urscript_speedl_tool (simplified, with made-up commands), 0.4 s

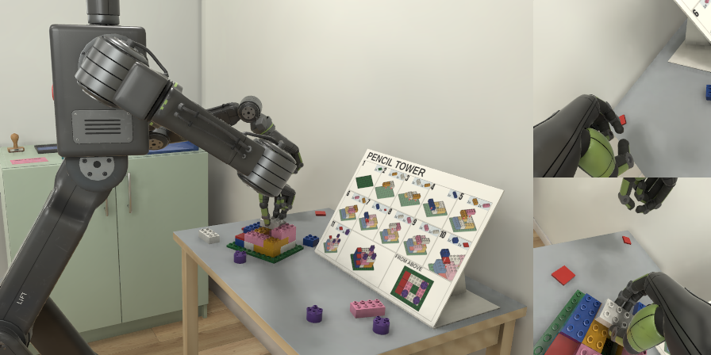R 27 477 1367, -1 100 2, 62 -1 79, 25, tips 15 27 124, 23 68 125, 6 68 125, -10 42 56, -22 42 51. L 65 405 1552, 1 100 0, -99 1 -14, 2, tips 18 -35 107, 18 -60 108, 6 -43 74, -10 -40 66, -22 -39 60. Base. Camera 549, 1 26 97, 100 -3 0

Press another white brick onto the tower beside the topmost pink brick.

right: speedl(in_tool([-0.002, 0.000, 0.012, 0.00, 0.00, 0.02]), a=5)
right: rq_move(227)
right: set_thumb([0.000, 0.000, 0.000])
right: set_index([0.000, 0.000, 0.000])
right: set_middle([0.000, 0.000, 0.000])
right: set_ring([0.000, 0.000, 0.000])
right: set_little([0.000, 0.000, 0.000])
left: speedl(in_tool([0.000, 0.000, 0.000, 0.00, 0.00, 0.00]), a=5)
left: rq_move(251)
left: set_thumb([0.000, 0.000, 0.000])
left: set_index([0.000, 0.000, 0.000])
left: set_middle([0.000, 0.000, 0.000])
left: set_ring([0.000, 0.000, 0.000])
left: set_little([0.000, 0.000, 0.000])
set_base([0.000, 0.000, 0.000])
